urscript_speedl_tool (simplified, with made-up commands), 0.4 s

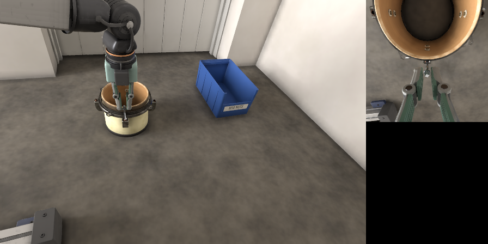R -111 396 468, 0 100 0, 98 0 21, 13. Base. Camera 555, 9 69 72, 99 -13 0

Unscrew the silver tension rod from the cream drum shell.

speedl(in_tool([0.000, 0.000, 0.000, 0.00, 0.00, 0.82]), a=5)
rq_move(255)
set_base([0.000, 0.000, 0.000])
